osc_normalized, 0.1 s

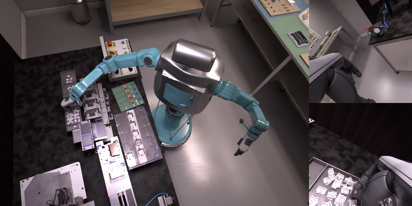R 511 -616 328, 17 11 -98, 52 -85 0, 0, tips 15 39 124, 17 54 126, 6 44 69. L 265 465 424, 0 0 -100, -100 -1 0, 39, tips 15 -10 124, 15 -84 125, 6 -44 74. Base. Camera 798 84 1634, -42 -15 -89, -45 89 6

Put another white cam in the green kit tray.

[0.000, 0.001, 0.056, 0.000, 0.000, 0.007, 1.00, 0.000, 0.000, 0.000, 0.000, 0.000, 0.000, 0.000, 0.000, 0.000, 0.000, 0.000, 0.000, 0.000, 0.000, 0.000, 0.18, 0.000, 0.000, 0.000, 0.000, 0.000, 0.000, 0.000, 0.000, 0.000, 0.000, 0.000, 0.000]
